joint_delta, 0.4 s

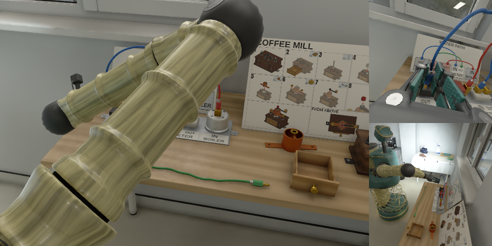R joints 119 35 47 129 16 89 127, 769 -150 133, 96 -20 -17, -21 -98 -5, 15. Torso joints 455. Camera -114 -459 619, 83 6 -55, 8 -100 1

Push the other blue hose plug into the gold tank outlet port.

R489500463448397456492485
